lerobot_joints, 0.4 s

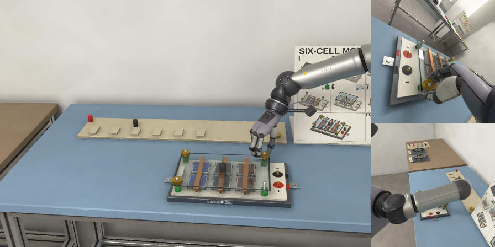R joints 104 49 55 85 144 51 102, 510 -138 56, 0 3 -100, 6 100 3, 24, tips 13 21 104, 19 59 105, 4 56 105, -9 36 47. Torso joints 794. Base. Camera -166 706 694, 68 -58 -45, -66 -75 -5
{"j1.pos": 104.1, "j2.pos": 48.9, "j3.pos": 54.7, "j4.pos": 85.1, "j5.pos": 144.2, "j6.pos": 50.9, "j7.pos": 101.6, "grip.pos": 30, "thumb_x.pos": 13.1, "thumb_y.pos": 20.7, "thumb_z.pos": 104.1, "index_x.pos": 19.3, "index_y.pos": 59.1, "index_z.pos": 104.9, "middle_x.pos": 4.3, "middle_y.pos": 55.7, "middle_z.pos": 105.1, "ring_x.pos": -9.1, "ring_y.pos": 36.4, "ring_z.pos": 47.2, "t1.pos": 793.8, "forward.pos": 0.0, "left.pos": 0.0, "turn_left.pos": 0.0}

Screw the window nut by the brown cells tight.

{"j1.pos": 94.6, "j2.pos": 28.5, "j3.pos": 61.5, "j4.pos": 54.7, "j5.pos": 142.7, "j6.pos": 92.4, "j7.pos": 55.7, "grip.pos": 37, "thumb_x.pos": 13.1, "thumb_y.pos": 17.7, "thumb_z.pos": 104.1, "index_x.pos": 19.3, "index_y.pos": 60.5, "index_z.pos": 105.0, "middle_x.pos": 4.2, "middle_y.pos": 61.2, "middle_z.pos": 105.2, "ring_x.pos": -9.1, "ring_y.pos": 35.4, "ring_z.pos": 49.2, "t1.pos": 793.8, "forward.pos": 0.2, "left.pos": 0.0, "turn_left.pos": 0.0}
